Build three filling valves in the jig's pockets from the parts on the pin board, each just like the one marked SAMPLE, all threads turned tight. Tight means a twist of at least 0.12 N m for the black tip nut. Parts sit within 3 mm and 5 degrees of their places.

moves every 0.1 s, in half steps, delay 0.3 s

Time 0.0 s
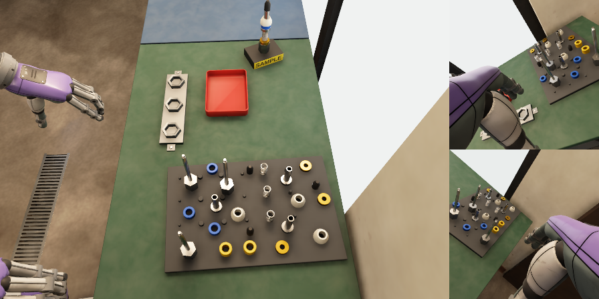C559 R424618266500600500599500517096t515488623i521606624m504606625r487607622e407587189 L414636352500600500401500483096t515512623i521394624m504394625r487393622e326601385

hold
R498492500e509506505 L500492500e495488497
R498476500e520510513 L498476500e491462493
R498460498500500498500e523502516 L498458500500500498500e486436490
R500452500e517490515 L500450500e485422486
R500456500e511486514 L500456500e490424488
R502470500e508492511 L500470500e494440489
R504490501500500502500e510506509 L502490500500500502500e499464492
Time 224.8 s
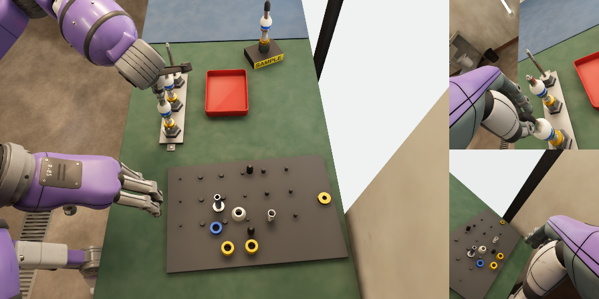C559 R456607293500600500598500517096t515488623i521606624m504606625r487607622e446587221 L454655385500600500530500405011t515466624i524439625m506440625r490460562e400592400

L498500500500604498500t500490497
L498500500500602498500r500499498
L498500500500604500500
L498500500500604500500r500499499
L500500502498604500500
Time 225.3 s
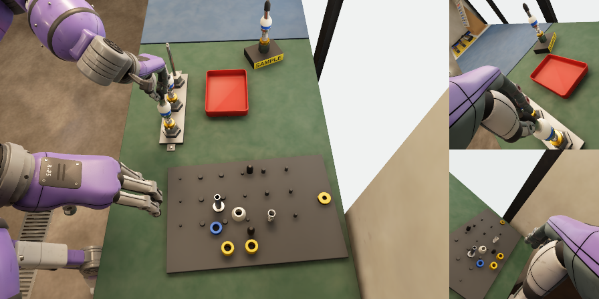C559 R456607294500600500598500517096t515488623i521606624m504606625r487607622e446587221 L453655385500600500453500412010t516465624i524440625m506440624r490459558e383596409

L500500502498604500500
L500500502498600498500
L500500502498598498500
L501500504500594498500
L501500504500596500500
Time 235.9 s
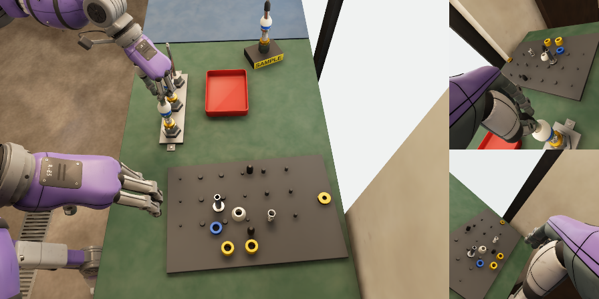C559 R456607294500600500598500517096t515488623i521606624m504606625r487607622e446587220 L453655385500600500418500557007t518464624i524444625m505441625r490457556e362609415

L500500500500510500500t496475489
L500500500500510500500
L500500500500510502500
L500500500500508502500
Re500502500 L500500500500506500500t495475489e504492499
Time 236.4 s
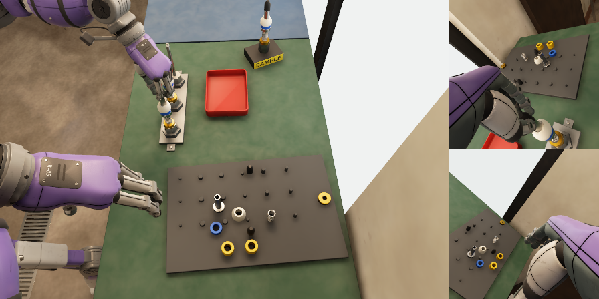C559 R456607294500600500598500517096t515488623i521606624m504606625r487607622e446587220 L453655385501600500424500566007t518464624i525443625m506441625r490457556e364609415

L498500500500504500500
hold
L500500500
hold
Lt494475489i497512495
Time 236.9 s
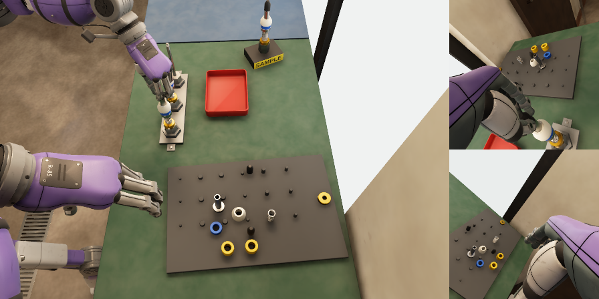C559 R456607293500600500598500517096t515488623i521606624m504606625r487607622e446587221 L453655385500600500429500570007t518464624i525443625m506440625r490457556e365608415

L500500500500498500500t496487495i498506498m500507497
L500500500500492500500t501500500i499500500m500501500
L500500500500476500500t500501500i500499500m500499500
L500500500498454502500t500501500i500498500m500498500
L500500500498438500500t500501500i500498500m500498500
L500500500500428500500t500502500i500497500m500498500
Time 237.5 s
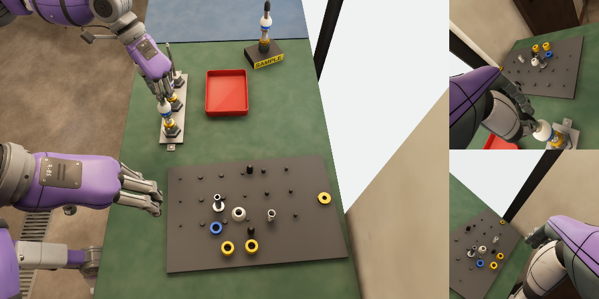C559 R456607294500600500598500517096t515488623i521606624m504606625r487607622e446587221 L453655385500600500426500567010t518466624i524443625m506440625r490457556e365608415

L500500498500440500500t499506500i500493500m500495500r500502504
L502498498500468498500t498505500i499492499r500501505
Lt498504500i499495500m500498500r500501505
L500500500500500500500t498501500i499499500r500501505
Lr500501505
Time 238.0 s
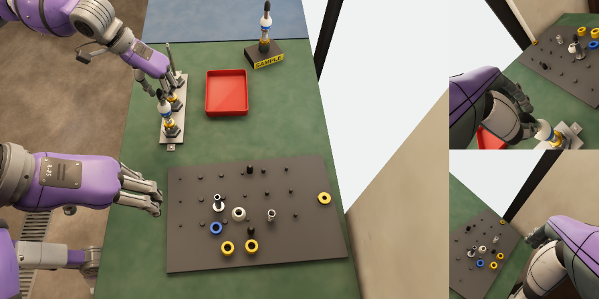C559 R456607293500600500598500517096t515488623i521606624m504606625r487607622e446587221 L453655385500600500402500521020t518470624i525436625m506435626r490458558e359610415

Lt499495500i500504500m500506500r500501504
Lt499496500i500504500
L500502502t500496500i500504500m500506499
Lt500497500i500505500m500506499
L498500500t500497500m500501500
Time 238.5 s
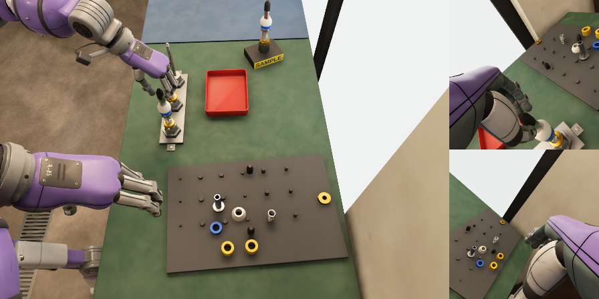C559 R456607294500600500598500517096t515488623i521606624m504606625r487607622e446587221 L453655385500600500402500520019t515470624i524435625m506437626r490459565e359610415

Lt500501500i500505500
Lt500496499i500502499m500503499
Lt501485495i499507497m499509496r500500498
Lt501483494r500500497
Lt502481493i498508497m500509496
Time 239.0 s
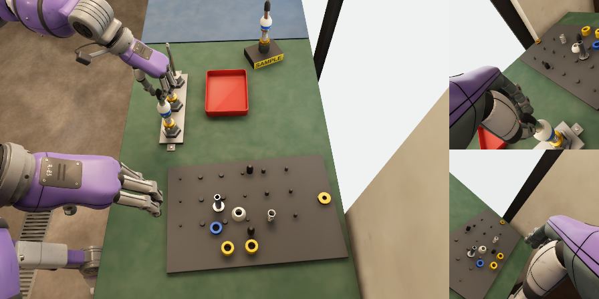C559 R456607294500600500598500517096t515488623i521606624m504606625r487607622e446587221 L453655385500600500402500520013t515468624i524440626m506440626r490460566e359611415

L500500500500504500500t502481493i498509497m500509496r500500497
L500498500500512500500m500510496r500500497
L500498500500516500500
L502498500500518500500r500499497
L500500500500520500500
L500500500500520500500
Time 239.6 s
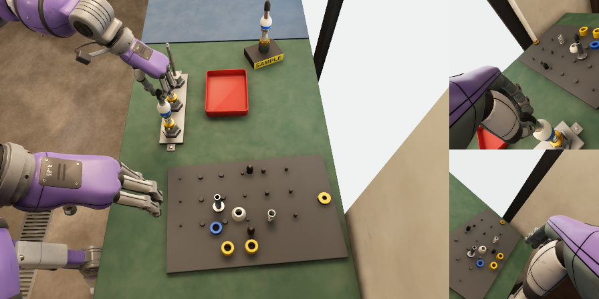C559 R456607294500600500598500517096t515488623i521606624m504606625r487607622e446587221 L453655385500600500403500524009t516465624i524441625m506442625r490459561e359611415

L498500500500520500500t499482493r500499497
L500500500500518500500
L500500500500516502500t498480493i498511496r500499498
L500500500500514502500t497478491i497513495m499510495r500499499
L498500500500514500500t497475489i497514494m499511494
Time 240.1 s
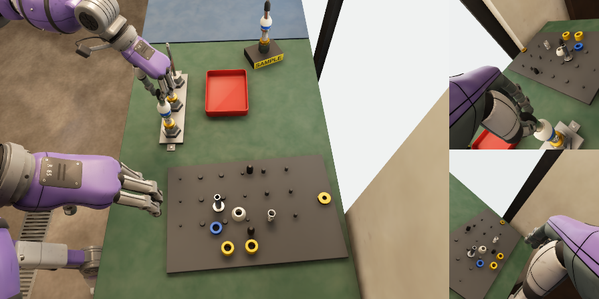C559 R456607294500600500598500517096t515488623i521606624m504606625r487607622e446587221 L453655385501600500409501542009t518465624i524440625m506443625r490458557e360610415

L498500500500516500500t497474489
L500500500500516500500m500511494
L500500500500514500500i498515495
L500500500500512502500
L498500500500512502500t496475489e508492497
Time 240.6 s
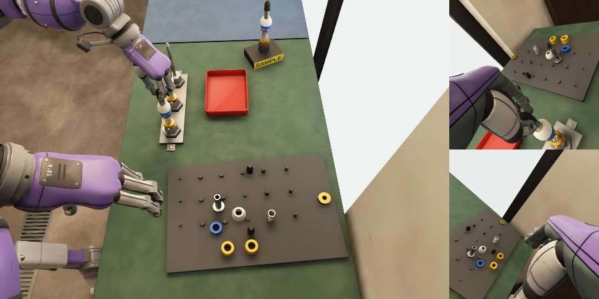C559 R456607294500600500598500517096t515488623i521606624m504606625r487607622e446587221 L453655385500600500415500553008t519465624i523440625m505443625r490457556e361610415

L500500500500512500500
L500500498500510500500
L500500498500510500500t495476489i496514494
L500500500500510502500
L500500500500510502500
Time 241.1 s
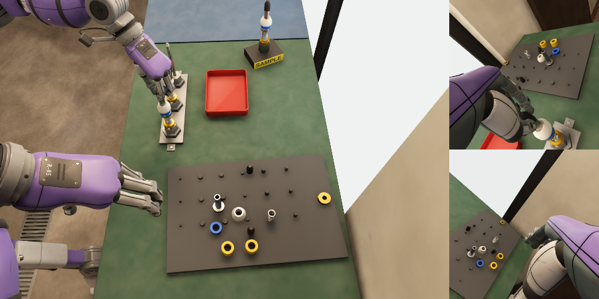C559 R456607294500600500598500517096t515488623i521606624m504606625r487607622e446587220 L453655385501600500422500563007t519464624i525441625m505443625r490457556e363609415

L498500500500510500500t493476489i497515494
L498500500500508500500
L498500500500506500500
hold
hold
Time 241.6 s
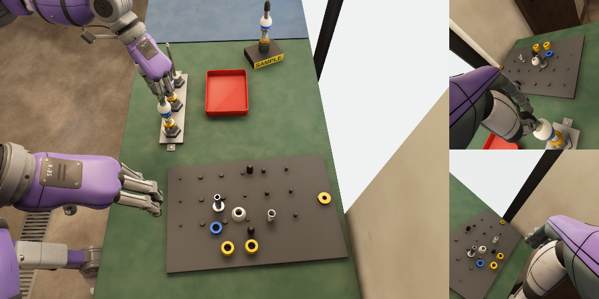C559 R456607294500600500598500517096t515488623i521606624m504606625r487607622e446587220 L453655385500600500427500568007t519464623i524440625m504444625r490457556e365608415

L500500498500496502500t496482493i498512496m501509496
L500500498500486502500t498494498i499504499m501503499
L500500498500464500500t500501500i500499500m500499500
L500500500500446500500i500499500
L500500500498438500500t501501500i500498500m499498500
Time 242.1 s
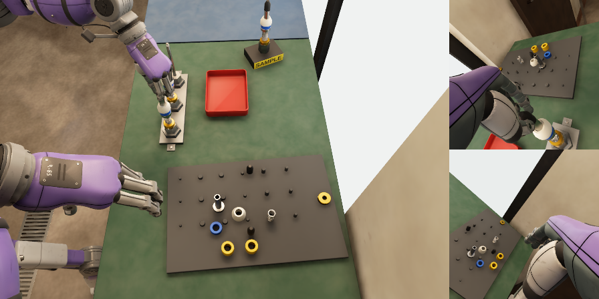C559 R456607294500600500598500517096t515488623i521606624m504606625r487607622e446587220 L453655385500600500428500569007t516463623i524440625m504444625r490457556e365608415

L500500498498442500500t501501500i500498500m500498500
L500498498500462500500t501504500i499495500m500494500r500501502
Lt500506500i499496500m501493500r500501505
Li500498500m501493500r500501505
Lt499503501m502497500r500501505
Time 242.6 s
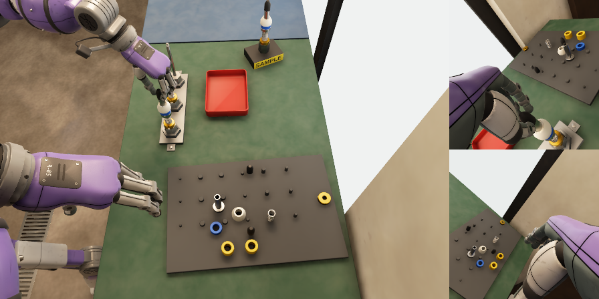C559 R456607294500600500598500517096t515488623i521606624m504606625r487607622e446587220 L453655385500600500405500532013t516467624i524437626m504440625r490457556e360610415

Lt499497501i500504500m501503500r500502506
L502502500t499495500i500506500
Lt500494500i500506500m500505500
L502500500t500495500i500506500m500505500
Lt500496500i500506500m500505500
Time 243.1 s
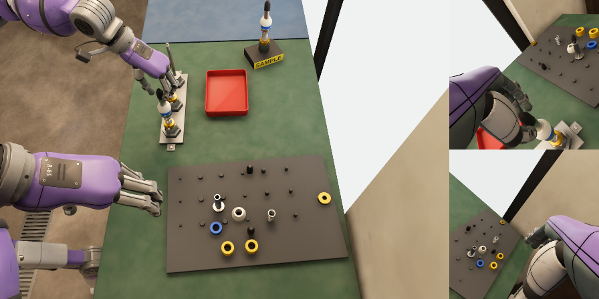C559 R456607294500600500598500517096t515488623i521606624m504606625r487607622e446587220 L453655385500600500403500525023t515472625i524434626m506434625r490459563e359610415

Lt500501500i500501500m500505500
Lt500494498i499505498m500502499
Lt502482494i498509497m500506497r500500498
Lt502476491i498512496m500508495r500500497
L500500500500506500500m500509496
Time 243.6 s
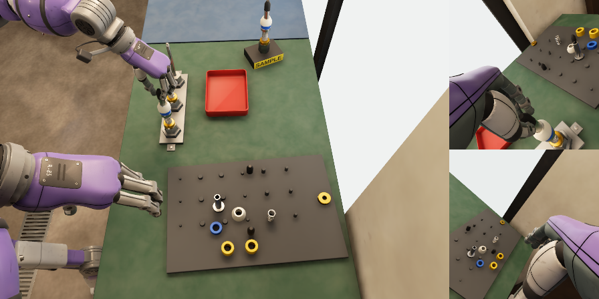C559 R456607294500600500598500517096t515488623i521606624m504606625r487607622e446587220 L453655385500600500403500526012t515468625i524441626m506441626r490460566e360610415

L500500500500514500500r500500497
L500500500500518500500t502478492i497512496m499510496r500500497
L500500500500518500500i496512495m499510495
L500500500500518500500t502477491r500499497
L500500500500518500500m500510495
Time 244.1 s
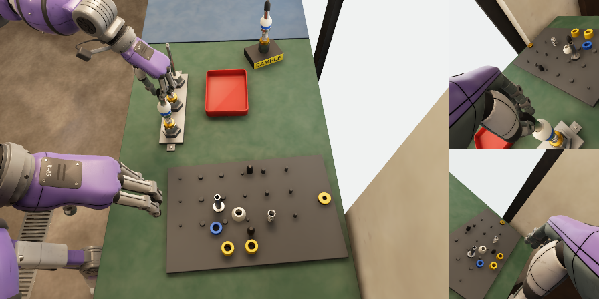C559 R456607294500600500598500517096t515488623i521606624m504606625r487607622e446587220 L453655385500600500405500532008t516465624i525443626m506441625r490460562e360610415

L500500502500516500500t502476490i497513495r500499497
L500500502500516500500m500510495
L500500500500514500500t501475490m500511495r500499498
L500500500500514500500i497515494
L500500500500514500500t500473488i497516493r500499499
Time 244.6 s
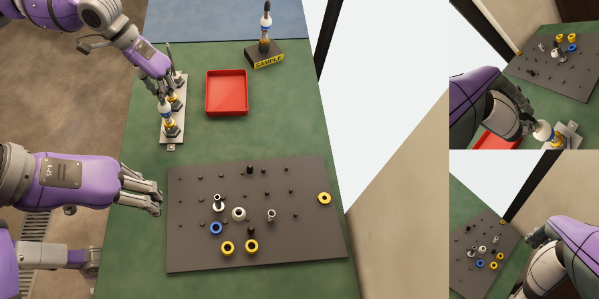C559 R456607294500600500598500517096t515488623i521606624m504606625r487607622e446587220 L453655385500600500411500546008t517465624i524442626m505441625r490459558e361610415

L500500500500514500500t500472487i497517493m500512494r500499499
L500500500500512502500t499472487
L500500500500510502500
L500500500500510500500
L500500500500512500500
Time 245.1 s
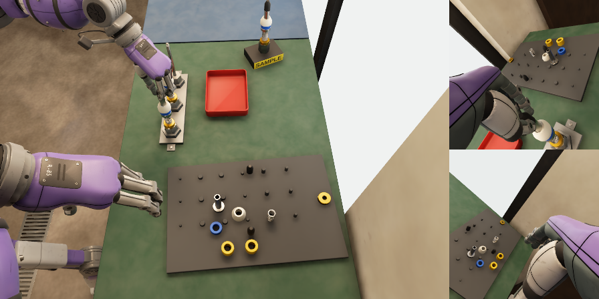C559 R456607294500600500598500517096t515488623i521606624m504606625r487607622e446587220 L453655385500600500418501557007t518464624i524442626m505442625r490457556e362610415

L500500500500512500500
L500500500500510500500t497473488i497516493
L500500500502508500500
L500500500502508502500
L500500500500508502500
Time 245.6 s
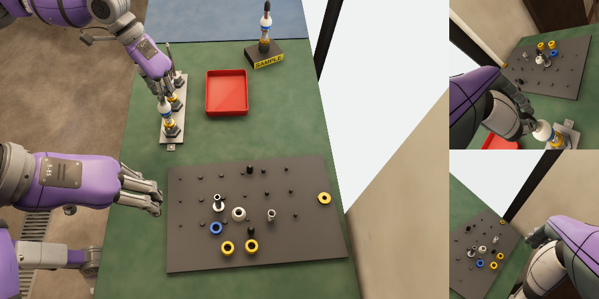C559 R456607294500600500598500517096t515488623i521606624m504606625r487607622e446587220 L453655385500600499423501564007t518464624i524442626m505442625r490457555e364609415

L500500500500508500500t495473488i496515494
L500500500500508500500
hold
hold
L500500500500496500500t496479492i497511496m500509496
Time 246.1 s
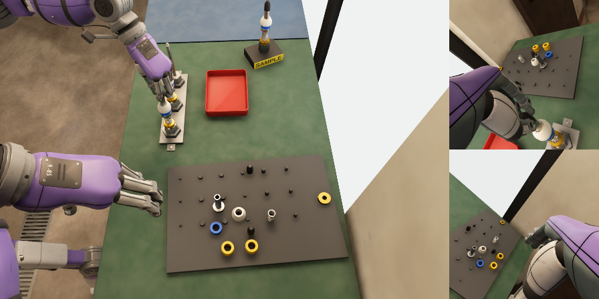C559 R456607294500600500598500517096t515488623i521606624m504606625r487607622e446587220 L453655385500600500428500570007t518464624i525443625m505442625r490457555e365609415

L500500500500486500500t498493498i499504499m500503499
L500500500500466500500t500501500i500499500m500499500
L500500500500446500500t500501500i500499500
L500500500500436500500t500501500i500498500m500498500
L502500498498442500500t501502500i500498500m500498500
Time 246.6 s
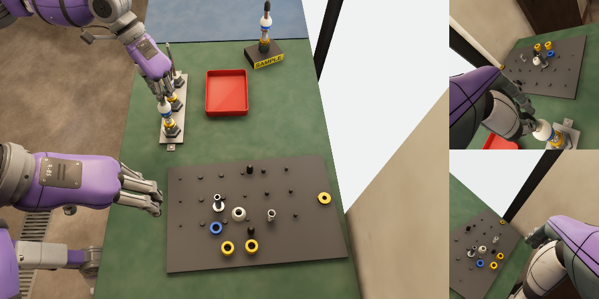C559 R456607294500600500598500517096t515488623i521606624m504606625r487607622e446587220 L453655385500600500424500564008t518465624i526442626m505442625r490457555e364609415

L502500498498462500500t500505500i500493500m500494500r500501502
Lt499507499i499493499m501493500r500501505
Lt498505499m501496500r500503506
Lt498502500i498499500r500502506
Lt498496500i499503500m501502500r500501506
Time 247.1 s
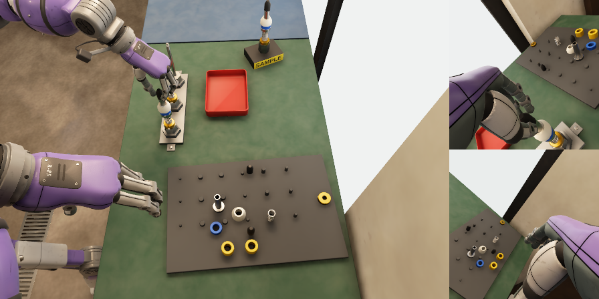C559 R456607293500600500598500517096t515488623i521606624m504606625r487607622e446587220 L453655385500600500403500525018t518469625i526437626m505436625r490458556e360611415

Li499504500m501504500
L498500500t499495500i500505500m500504500
Lt500497500i500504500m500505500
Lt500497500i500504500m500505500
Lt500497500i500505500m500505500
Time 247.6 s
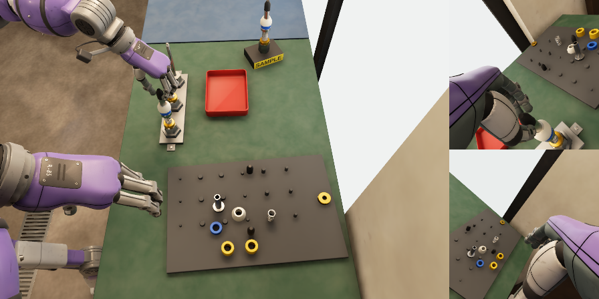C559 R456607294500600500598500517096t515488623i521606624m504606625r487607622e446587220 L453655385500600500403500525018t515469624i524437625m506436625r490460565e360611415

Lt500501500i500505500m500499500
Lt500495499i499502499m500503499
Lt502483494i498506497m499508496r500500498
Lt502478492i498508496m499510495r500500497
Lt502480493
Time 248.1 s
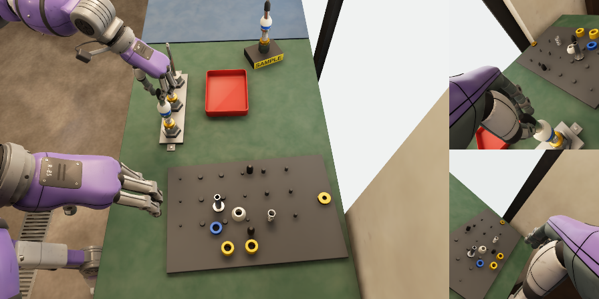C559 R456607293500600500598500517096t515488623i521606624m504606625r487607622e446587220 L453655385500600500403500526013t515468624i524442626m506439626r490460566e359611415

L500500500500506500500i498510497m500510496r500500497
L500498500500514500500r500500497
L500500502500518500500
L500500500500518500500i498510496r500499497
L500500500500518500500
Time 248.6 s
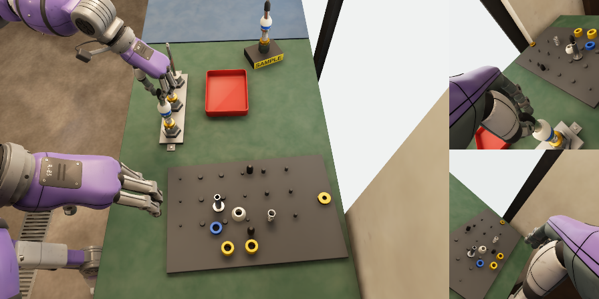C559 R456607293500600500598500517096t515488623i521606624m504606625r487607622e446587220 L453655385500600500405500530009t515465624i524441625m506441625r490460561e360611415

L500500500500518500500
L500500502500516500500t500481493r500499498
L500500500500516500500
L498500500500514500500
L498500500500512500500t498479491i498513495r500499499
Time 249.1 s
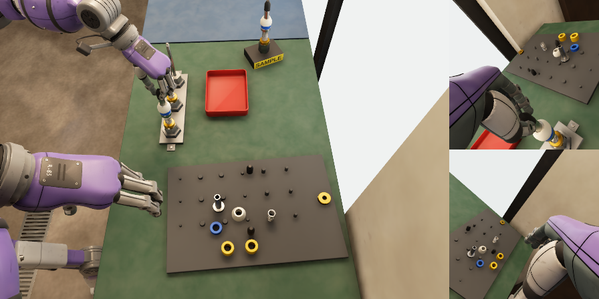C559 R456607294500600500598500517096t515488623i521606624m504606625r487607622e446587220 L453655385500600500410500544009t517465624i523441625m506442625r490459558e360611415

L500500500500514500500t498476490i498514495m500511495r500499499e506492501
L500500500500514500500t498474488i498516494m500512494
L500500500500512500500
L498500498500512502500
L498500498500512502500t496475489i496514494
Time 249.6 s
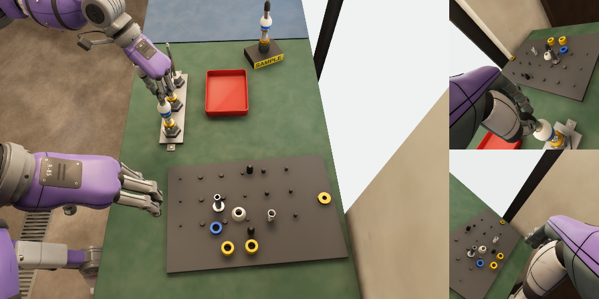C559 R456607294500600500598500517096t515488623i521606624m504606625r487607622e446587220 L453655385500600500416500555008t518464624i524441625m506442625r490457556e362610415

L500500500500512500500
L500500500500510500500
L500500500500510502500
L500500500500510502500
L498500498500510500500t494475489
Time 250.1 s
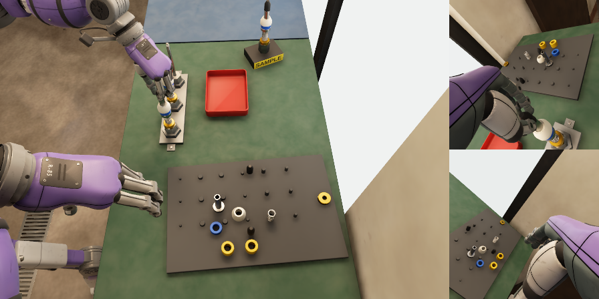C559 R456607294500600500598500517096t515488623i521606624m504606625r487607622e446587220 L453655385501600500422501563008t519464624i525441625m506442625r490457556e363609415

L498500498500508500500
L498500500500506502500
L500500500500506502500
L500500500500506502500
Lt493475489
